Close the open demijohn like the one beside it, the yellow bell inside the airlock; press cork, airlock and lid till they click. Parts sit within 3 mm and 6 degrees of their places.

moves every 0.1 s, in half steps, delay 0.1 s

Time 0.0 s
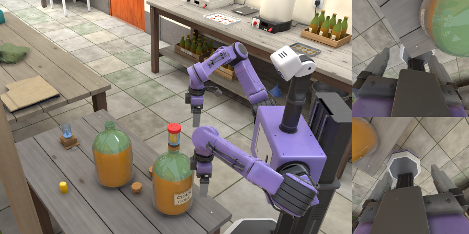C535 R523712553500600500496500600094e571666622 L527727471500600500496500600094e579667406

hold
L501490497500498500500
L501476493500494500500
L501452487500488500500e514498496
L502428479500482500500e515500493
L502408475500476500500e514502492
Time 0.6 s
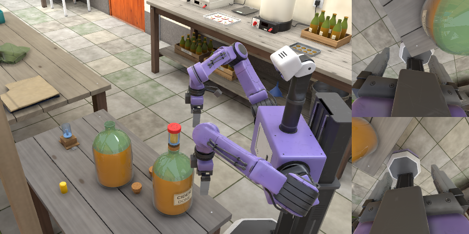C535 R523712553500600500496500600094e571666622 L527720469500600500490500599094e581667405

L502396471500472500500e513498494
L502394471500472500500e508496499
L500400471499474498500e510486507
L501418478499480498500
L501440482499484498500
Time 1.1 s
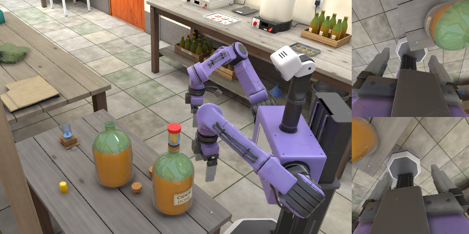C535 R523712553500600500496500600094e571665622 L527697463500600501470500595094e584665405

L502464490498490501500
hold
L499496498
hold
hold
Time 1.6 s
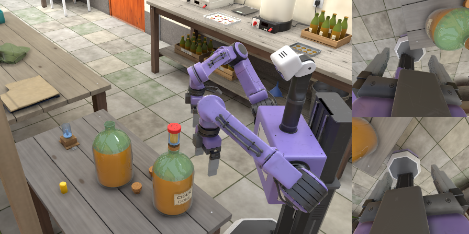C535 R523712553500600500496500600094e571665622 L527692461500600500465500594094e585663406

hold
R500496500 L500496500
R500484500e500486500 L500484500e500486500
R500468500e500468500 L500468500e500468500
R500450500e502452499 L500452500e500454500
R502440499e503446497 L503440501e502446504
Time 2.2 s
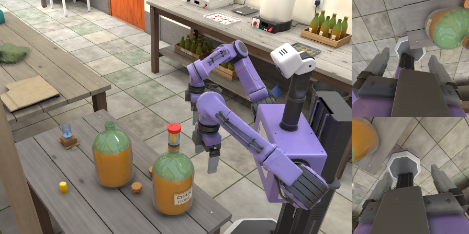C535 R523707553500600500496500600094e571661622 L527687461500600500466500594094e585658407

R502442499e502448499 L502442499e502448504
R500446500e502450499 L500446500e501448502
R500452500e500452500 L500452500e500452500
R498454501e500452500 L500454500e500454500
R500454500e500454500 L500454500e500454500
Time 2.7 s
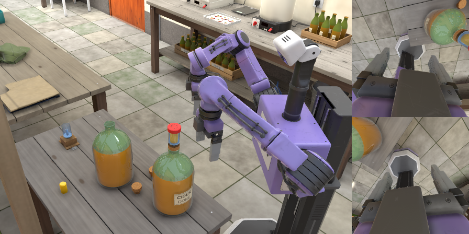C535 R523694553500600500496500600094e571649621 L527675462500600500466500594094e585646407

R500454500e500454500 L500456500e499454498
R500452500e500452500 L500452500e500452500
R500458500e499454503 L500458500e499454498
R500468500e497460503 L500468500e498460495
L500484500
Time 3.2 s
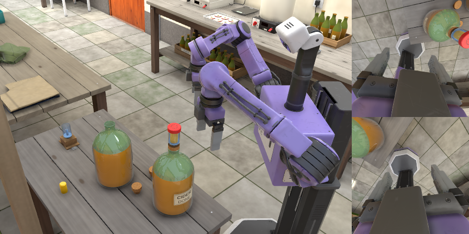C535 R523684553500600500496500600094e571638622 L527665462500600500466500594094e585636407

hold
hold
hold
hold
hold
B500500495
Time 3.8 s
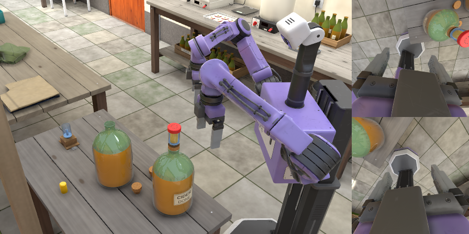C535 R523684553500600500496500600094e571637622 L527664462500600500466500594094e585635406

L500500500 B500500487
B500500477
R502500504 B500500469
B500500461
L499500503 B500500454
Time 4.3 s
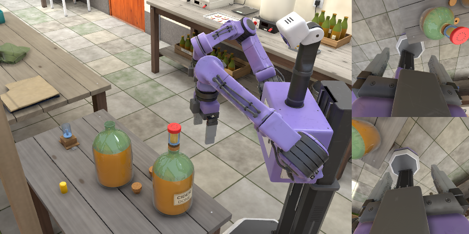C535 R527684562500600500505500600094e580637626 L523664470500600500474500597094e576635410

B500500446
B500500440
R501500502 L501498502 B500500433
B500500428
L501498502 B500500424
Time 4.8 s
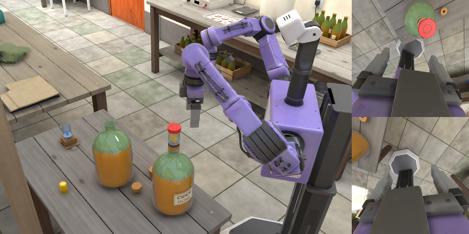C535 R540684582500600500527500596094e606637633 L515664494500600500496500600094e553635424

B500500421
B500500418
B500500415
B500500415
B500500415
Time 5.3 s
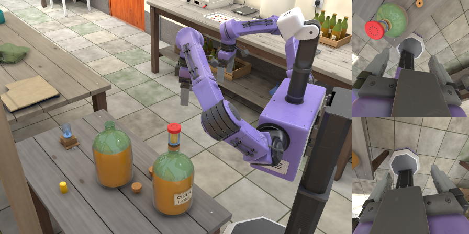C535 R563684604500600500555500584094e642637633 L513664527500600500526500597094e528635449

B500500416
B500500417
B500500420
B500500424
B500500428
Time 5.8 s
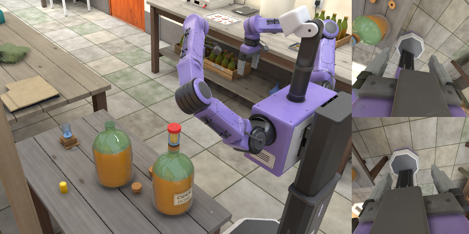C535 R592684618500600500577500564094e675637622 L521664559500600500553500585094e513635480

B500500434
B500500440
B500500447
L499500498 B500500454
B500500462
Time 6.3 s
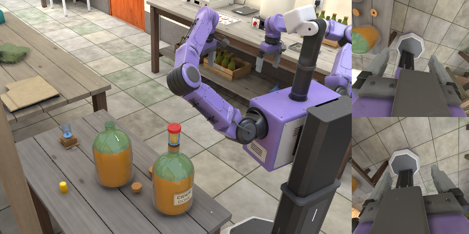C535 R614684622500600500589500546094e696637608 L532664580500600500570500571094e508635504

B500500470
L499500498 B500500478
R497498499 B500500487
L498500496
B504500503
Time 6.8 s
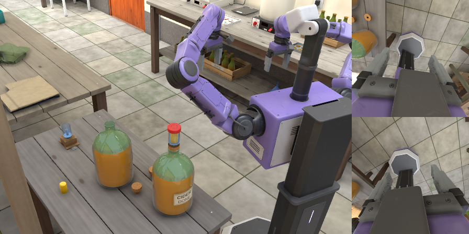C535 R621683622500600500592500540094e702637603 L537664586500600500575500566094e507635512

L497500499 B511500508
B518500513
R496504506 B525500517
B531501521
L498500501 B538501525
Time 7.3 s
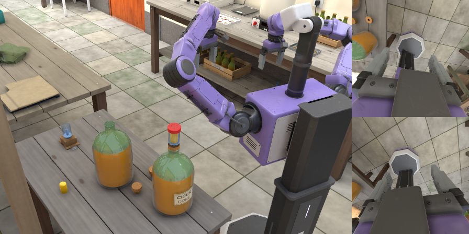C535 R612683631500600500590500544094e694637616 L530664591500600500572500570094e503635515

B543501528
B549501531
B554502536
B559502539
R496500502 B563502541
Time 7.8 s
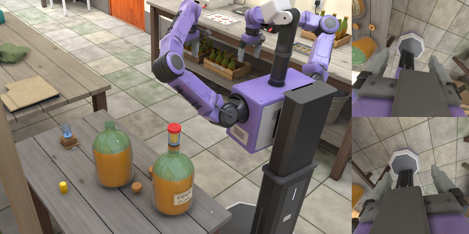C535 R586684653500600500584500555094e669637647 L509664602500600500563500578094e492635524

L497502499 B567503543
B570503546
B572503546
B573503547
B575504549
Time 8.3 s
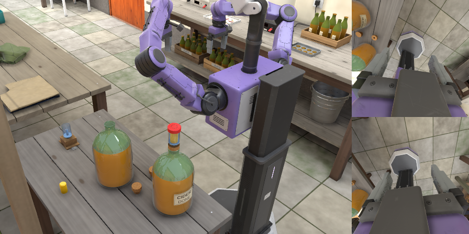C535 R546684677500600500573500568094e629637686 L479664615500600500549500587094e475635534

B576504549
B575504548
R497500499 B574504547
B573503546
B571503545
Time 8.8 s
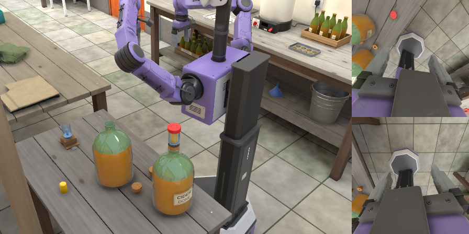C535 R499684695500600500560500580094e580637719 L445664622500600500532500595094e455635542

B568503544
B565503543
B561503539
B557503536
B552502532
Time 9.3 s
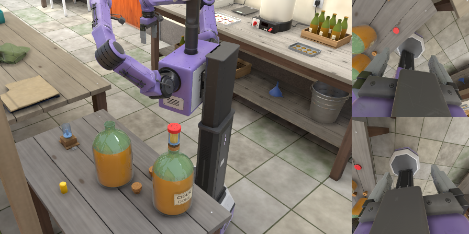C535 R457684704500600500547500588094e533637739 L415664623500600500517500599094e438635546

B547502528
B541502526
B534501522
R504498498 B528501516
R506498499 L504498500 B522501512
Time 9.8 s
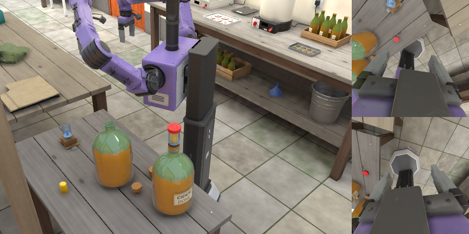C535 R431684706500600500539500592094e504637748 L396664621500600500508500600094e427635547

L503498501500500500500 B515501509
B507501504
B502501504
B500501509
B500501516
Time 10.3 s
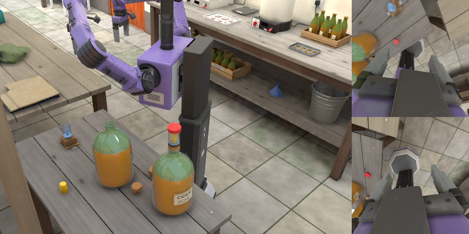C535 R427683706500600500537500593094e498637750 L393664621500600500506500600094e424635547

L500500500 B500501524
L497500499 B501501530
R497500499 L499500498 B501501537
B501501542
B501501548
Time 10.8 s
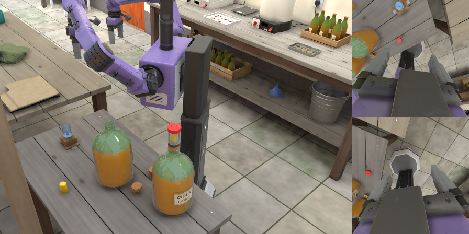C535 R418684697500600500526500597094e484637749 L395664608500600500495500600094e434635539

B501501555
R499500498 L501500497 B501501560
B501501565
B501501569
B501501574
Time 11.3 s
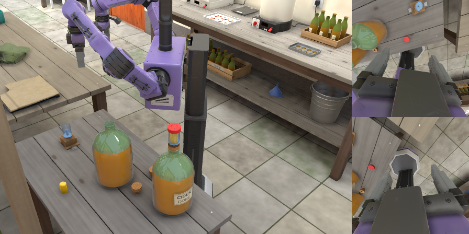C535 R405684677500600500504500600094e457637742 L402664585500600500472500596094e456635526

B501501578
B502501581
B502501583
B501501584
B501501585
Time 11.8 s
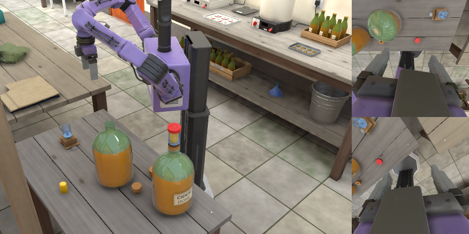C535 R395684646500600500474500597094e426637724 L419664557500600500445500584094e488635517

B501501587
R502500499 B501501588
B501501587
B501501585
B501502583
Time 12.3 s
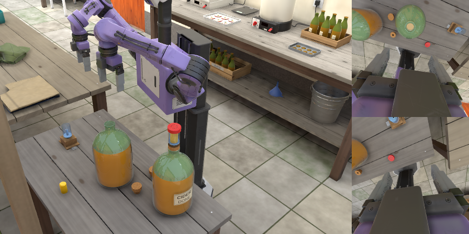C535 R395684612500600500445500584094e400637695 L446664535500600500422500562094e524635519

B501502581
B501502578
B500502573
B500502570
B500502566
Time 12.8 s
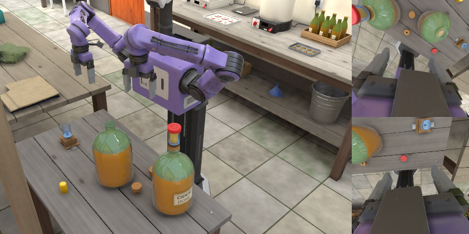C535 R404684583500600500424500565094e386637665 L474664524500600500408500538094e554635529

B500502561
B500502555
B501502549
R499500503 L498500501 B501502542
B500502535
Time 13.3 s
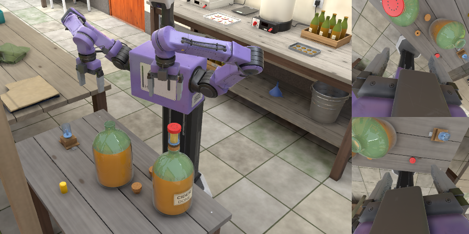C535 R415684565500600500413500549094e381637642 L495664521500600500402500520094e572635542

B500502529
B500502523
B500502515
R498500501 L497500499
hold
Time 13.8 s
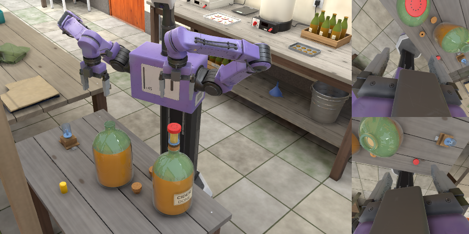C535 R420684560500600500410500543094e381637633 L503664521500600500401500513094e578635547

hold
hold
hold
L498520505500502500500 B500500500
L494540511500504500494
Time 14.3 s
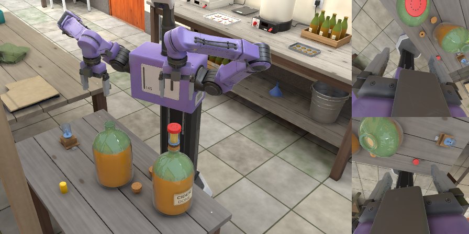C535 R420684560500600500410500543094e381637634 L502665521500600500401500513094e578635547

L489566520500506500500
L485582524500508500495
L482598528500508500500
L481608531501510502496
L479614531501510502500
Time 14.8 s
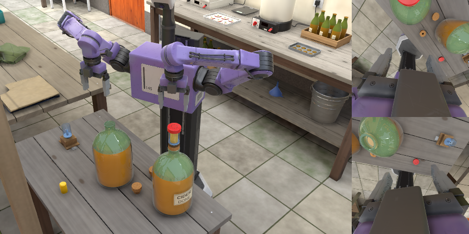C535 R420684560500600500410500543094e381637634 L499684526500600500402501519079e581642542

L479616531501510502495
L476616530500510500500
L476614530500510500496
L473614528500510500500
L471614524501510502497
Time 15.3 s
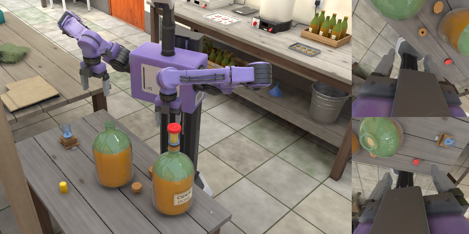C535 R420684560500600500410500543094e381637634 L494711533501600500404501527070e577648534

L470616520501512502500
L465614514501512502500
L458610504500510500500
L452606495500510500500
L456600489498508501500
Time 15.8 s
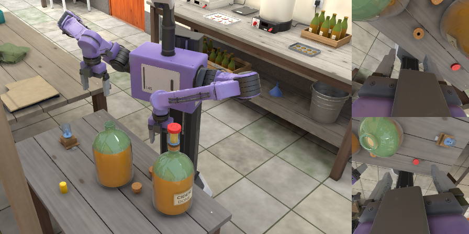C535 R420684560500600500410500543094e381637634 L485737536501600501406501535067e563655525

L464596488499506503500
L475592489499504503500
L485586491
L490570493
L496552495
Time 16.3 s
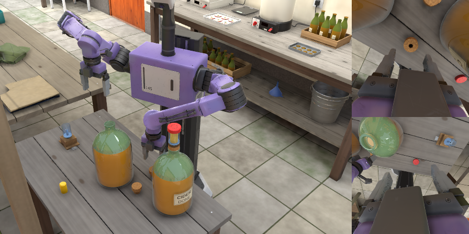C535 R420684560500600500410500543094e381637634 L480758535500600501407500538067e552664520

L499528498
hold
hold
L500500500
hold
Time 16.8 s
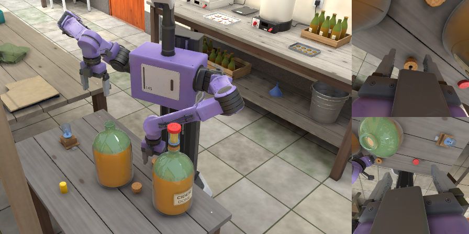C535 R420684560500600500410500543094e381637634 L479762535500600500407500538067e551665519

L501500502
L502500514500496500500
L506500532500490500500
L507504550500484500500
L510508557500482500500
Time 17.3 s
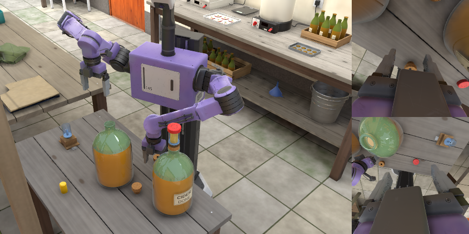C535 R420684560500600500410500543094e381637634 L480762539500600500405500533067e550665519

L508520547500486500500
L505532531500490500500
L502540514
L501540506
L500526500
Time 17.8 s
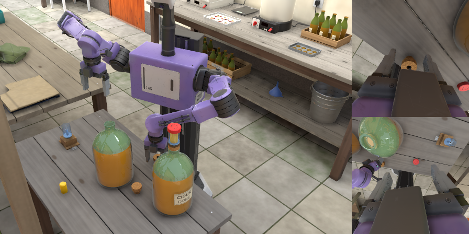C535 R420684560500600500410500543094e381637634 L481769546500600500403500525067e547669518

hold
hold
L500500500500500500460
L500500500500500500460
L500500500500500500460
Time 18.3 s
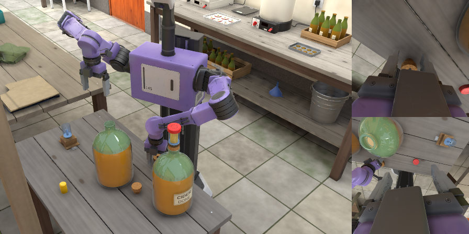C535 R420684560500600500410500543094e381637634 L481770546500600500403500525027e546670518

L500500500500500500473
hold
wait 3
L500486500
L500472500500500500527
L500458500
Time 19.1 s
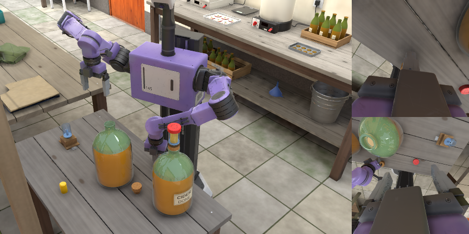C535 R420684560500600500410500543094e381637634 L481769546500600500403500525000e547669518

L500456500500500500540
L500456500500500500540
L500464500
L500476500
hold
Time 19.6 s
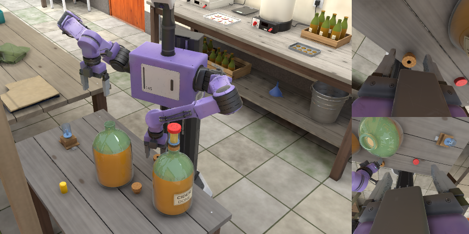C535 R420684560500600500410500543094e381637634 L481760546500600500403500525067e550664519

hold
hold
L501504513
L505510526
L508516542
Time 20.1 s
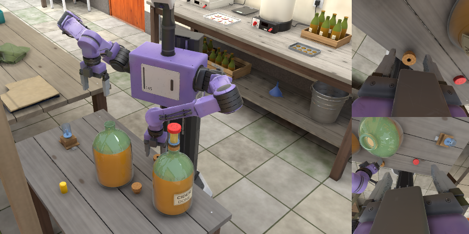C535 R420684560500600500410500543094e381637634 L482760548500600500403500525067e549664519

L508524547
L506534537e477524493
L503542521e479530492
L501542508e484528494
L501536502e487522495
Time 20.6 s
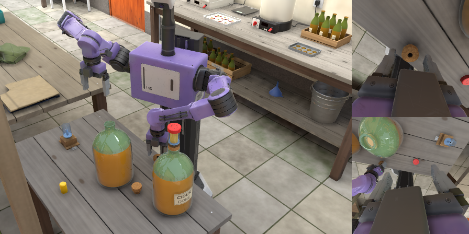C535 R420684560500600500410500543094e381637634 L483768555500600500403500525067e544669518

L500522500
L500508500
hold
L500500500500500500460
L500500500500500500460
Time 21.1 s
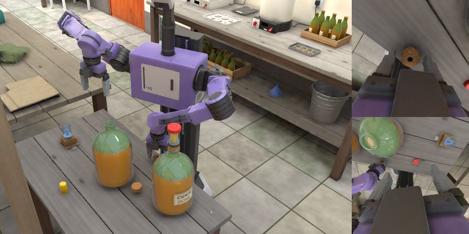C535 R420684560500600500410500543094e380637634 L483770555500600500403500525062e543671518

L500500500500500500460
L500498500500500500490
L500498500500500500490
L500500500500500500490
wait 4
R490514507500500500495 L500480500
R476530515500500500486 L500458500
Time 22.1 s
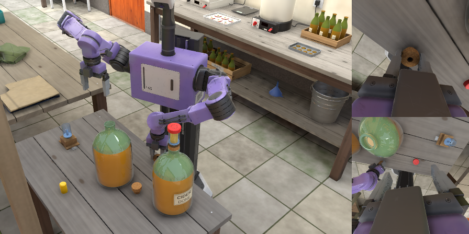C535 R419684560500600500410500543089e380637634 L483770555500600500403500525041e544670518

R454552529 L495426498
R439566541500500500493 L487402495
R427578546e449576556 L478384490
R419582550500500500495e451590562 L472378486
R415582549 L466378483
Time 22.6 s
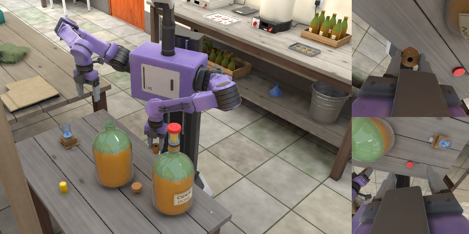C535 R406699569500600500410500543068e370651645 L480748553500600500403500525041e550659521

R413580550 L462378480
R409576552 L457378478
R407574551 L454378477
R406572549 L452380476
R409572547501500502497 L451382474
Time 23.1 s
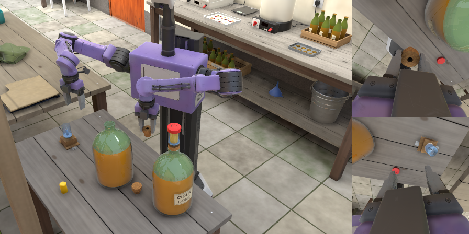C535 R385717581501600499410501543068e366676662 L470720549500600500403500525041e550648527

R420576541501500502497 L447384471
R432580535 L442388469
R448584526 L433394464
R463582519 L427404460
R480572509 L417426456
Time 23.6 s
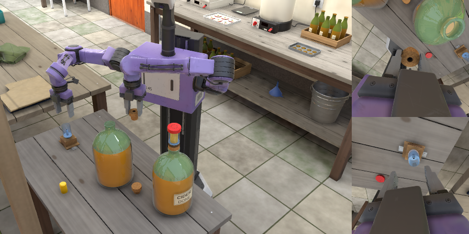C535 R371736589500600500410501543065e369694672 L456694542500600501403500525041e540639533

R491556504 L412452452
R498532501 L412486452
L418510454498500501500
L441530467
L467536480
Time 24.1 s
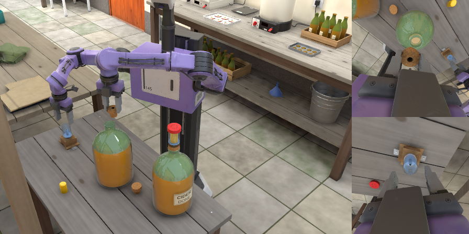C535 R369743589500600500410500543065e370697673 L438690532501600501403500525041e521640537

L487528491
hold
hold
L500502500
hold
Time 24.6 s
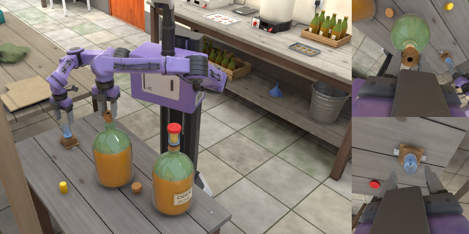C535 R370743589500600500410500543065e370697673 L436694531500600500403500525041e520642537

hold
hold
L503508501
L504518500
L504526498
L502530499
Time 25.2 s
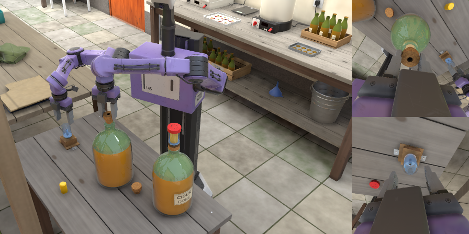C535 R370743589500600500410500543065e370697673 L436696531500600500403500525041e520643536

L500530500
L501530502
L500528500
L500522500
L500524500
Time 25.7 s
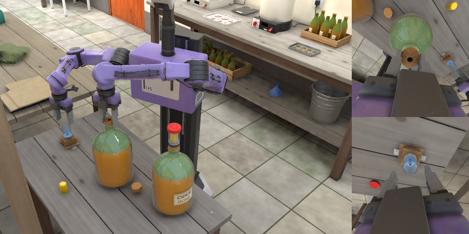C535 R370743589500600500410500543065e370697673 L436702531500600500403500525041e520645534

L500528500
L502530499
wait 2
L502520499
L502512499
L502504499
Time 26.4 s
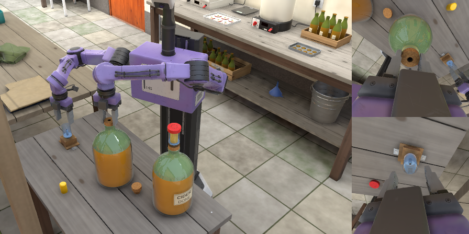C535 R370743590500600500410500543065e370697673 L436702531499600499403499525041e520645534

L502496499
hold
hold
hold
R500514500 L502494499501500497518
